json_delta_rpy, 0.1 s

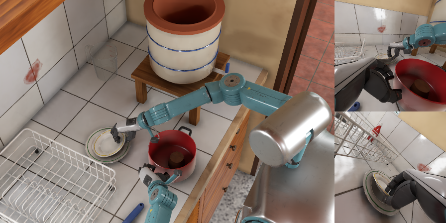R 691 -54 927, 26 11 -96, 88 39 28, 9, tips 16 34 123, 22 57 124, 5 59 123. L 476 27 970, 0 -70 -72, -100 1 0, 51, tips 15 -14 125, 22 -79 125, 4 -81 126. Camera 47 723 2270, 32 -56 -76, -88 -48 -1

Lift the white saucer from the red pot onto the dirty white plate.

{"right": {"position": {"x": -3.1, "y": -1.3, "z": 7.0}, "grip": 0.34, "thumb": {"thumb_x": -1.0, "thumb_y": -9.2, "thumb_z": -0.4}, "index": {"index_x": 0.1, "index_y": 6.6, "index_z": -0.1}, "middle": {"middle_x": 0.0, "middle_y": 7.6, "middle_z": 0.0}}, "left": {"position": {"x": -0.3, "y": 5.7, "z": 5.8}, "rotation": {"roll": 0.0, "pitch": 0.0, "yaw": 0.5}, "grip": 0.74, "thumb": {"thumb_x": 0.0, "thumb_y": 5.7, "thumb_z": 0.0}, "index": {"index_x": 0.0, "index_y": -7.9, "index_z": 0.0}, "middle": {"middle_x": 0.0, "middle_y": -5.7, "middle_z": 0.0}}}
